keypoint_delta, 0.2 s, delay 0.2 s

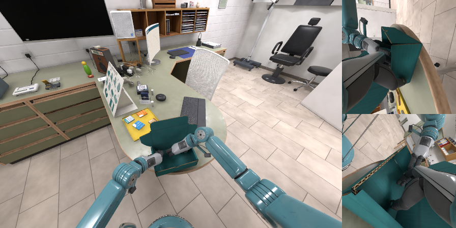R 32 608 312, -11 96 26, -96 -3 -28, 55, tips 14 11 124, 20 79 125, 4 84 125. L -94 591 290, -19 72 67, -96 0 -27, 16, tips 16 -34 123, 22 -67 125, 4 -64 125. Base. Camera 1376, 0 70 72, 100 0 0

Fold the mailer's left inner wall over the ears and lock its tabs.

R502513501503501498494499495t501498501i501505500m500500500 L493502496528493517497489509t500486495i499512497m500504499 B500500500
